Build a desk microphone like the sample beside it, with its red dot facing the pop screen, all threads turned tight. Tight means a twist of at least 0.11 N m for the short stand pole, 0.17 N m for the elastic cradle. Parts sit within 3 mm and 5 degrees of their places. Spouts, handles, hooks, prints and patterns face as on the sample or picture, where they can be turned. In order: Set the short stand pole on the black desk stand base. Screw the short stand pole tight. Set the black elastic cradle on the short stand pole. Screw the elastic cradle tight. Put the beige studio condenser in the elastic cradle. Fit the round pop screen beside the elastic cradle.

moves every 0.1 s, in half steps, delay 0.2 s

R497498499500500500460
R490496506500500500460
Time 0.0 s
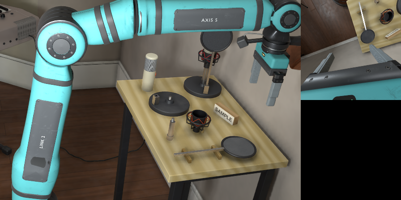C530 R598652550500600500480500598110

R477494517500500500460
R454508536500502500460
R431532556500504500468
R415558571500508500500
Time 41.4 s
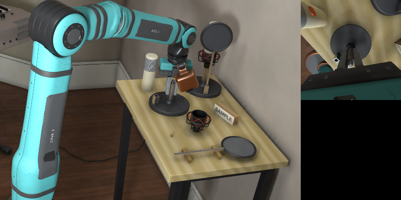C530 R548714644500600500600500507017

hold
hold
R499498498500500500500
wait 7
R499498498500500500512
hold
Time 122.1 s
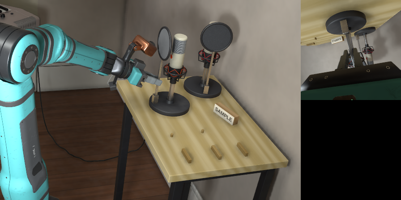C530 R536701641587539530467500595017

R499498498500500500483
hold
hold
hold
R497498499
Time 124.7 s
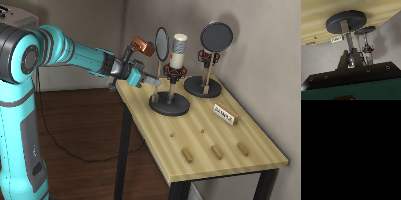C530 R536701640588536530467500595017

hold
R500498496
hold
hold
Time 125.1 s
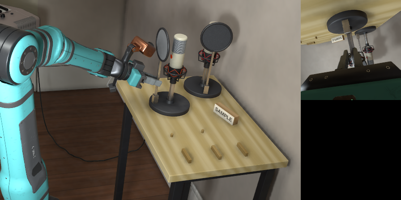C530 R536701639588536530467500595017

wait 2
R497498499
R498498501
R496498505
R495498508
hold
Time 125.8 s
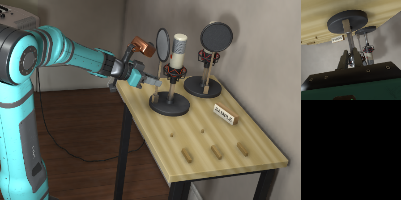C530 R536701639588536530467500595017

hold
hold
hold
R498498501
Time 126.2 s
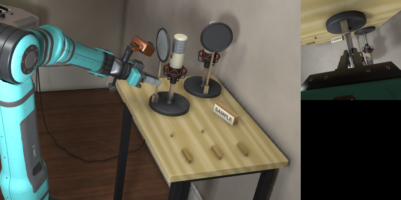C530 R536701640588536530467500595017

R498498504
hold
R498496504
R497496502
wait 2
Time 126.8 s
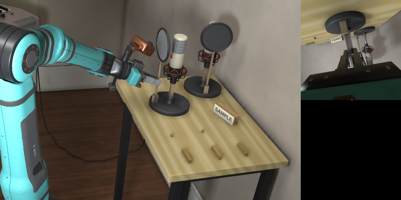C530 R536701641588536530467500595017

hold
hold
hold
R499498498
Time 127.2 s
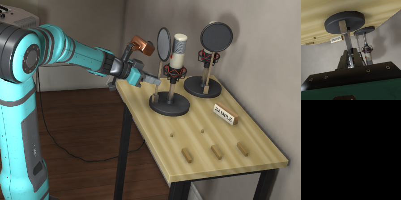C530 R535701641588536530467500595017

hold
R500498493
R501498490
hold
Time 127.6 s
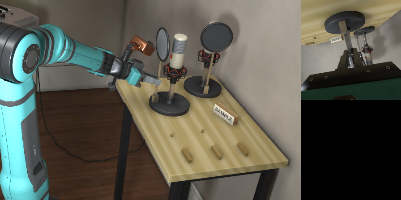C530 R535701641588536530467500595017

hold
hold
hold
R488492496500500500540
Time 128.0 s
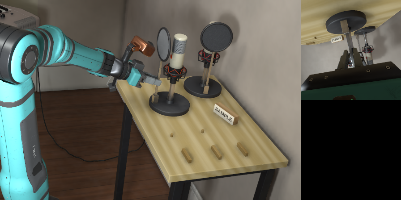C530 R536701640588536531467500595017

R475488490500500500540
R454478484500500500535
R441474478
R432470475
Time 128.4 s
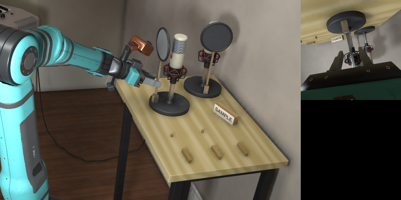C530 R534700640588536530467500595056

R430470476
R439474479
R454478484
R472486489
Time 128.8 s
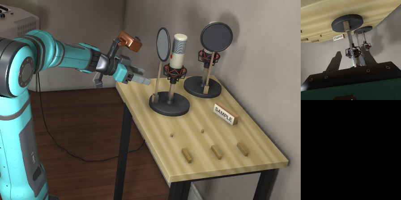C530 R523695636588536530467500595060

hold
hold
hold
hold
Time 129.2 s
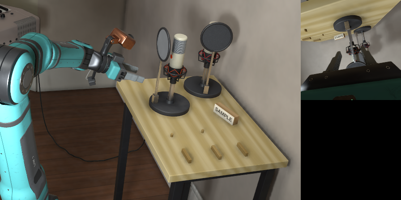C530 R518693634588537530467500595060

hold
hold
hold
hold
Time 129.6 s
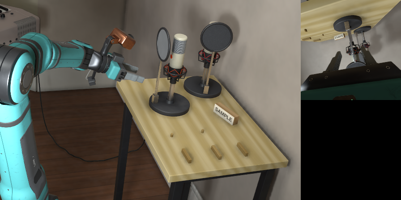C530 R518693634588537530467500595060

hold
hold
hold
hold
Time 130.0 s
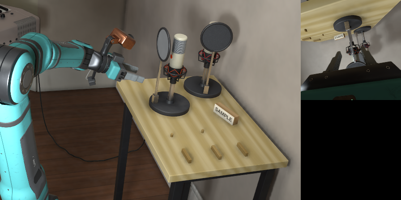C530 R518693634588537530467500595060

done
